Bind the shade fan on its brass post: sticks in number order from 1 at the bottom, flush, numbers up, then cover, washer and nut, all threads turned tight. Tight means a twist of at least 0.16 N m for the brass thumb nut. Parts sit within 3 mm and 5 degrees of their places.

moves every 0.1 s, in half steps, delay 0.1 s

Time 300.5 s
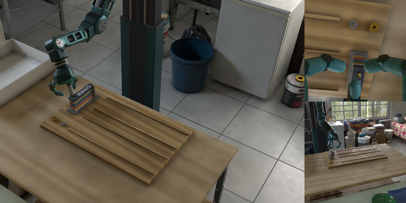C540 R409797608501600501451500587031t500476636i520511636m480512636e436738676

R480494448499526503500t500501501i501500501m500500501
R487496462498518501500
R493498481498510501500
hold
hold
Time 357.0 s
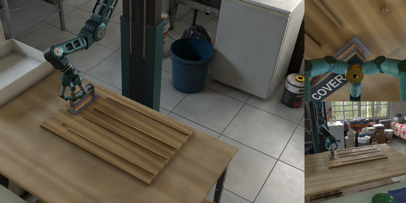C540 R414810625500600501410500544023t500480636i517510635m482510636e438755685

R501500502498624501500t500504498i496498498m505497497
R503502501498626501500t500505497i495497497
R502502499500626500500m505497497
R502500499501624502500
R502500499499616503500t500503498i496498498m504498498
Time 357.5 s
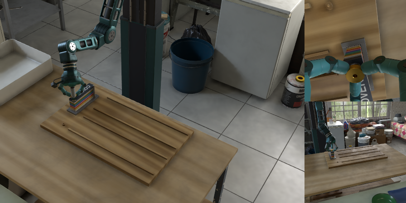C540 R414810625500600501509499600022t500481636i517510635m483510636e449764696

R502500499498576501500t500501499i499499499m501499499
R502500499498524501500t500499500i501500500m499500500
R500500500500458500500t500499500i501501500m499501500
R501502502502408499500t500498500i502501500m498501500
R498500501500380500500t500498500
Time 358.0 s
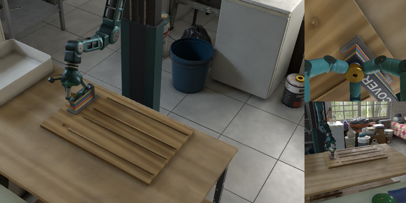C540 R414810625500600500501500600026t500478636i518511636m482511636e450765697

R499500498499374498500
R499500498499374498500
R497498499499374498500t500499500
R497498499499374498500i501501500
R497498499499382498500t500504500i499499501m502499501
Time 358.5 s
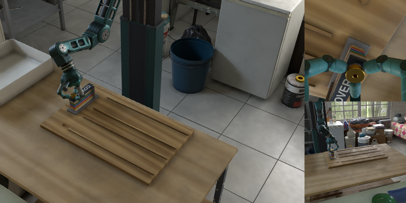C540 R414810625500600499411500546029t500476636i519511635m480511636e438756686

R500498500502424499500t500502500i499500500m501499500
R500498500502468499500t500503498i496498498m504498498
R500500500t500504497i494497496m506497496
R500500500500510500500
R500500500500552500500t500505498i495497498m505497497
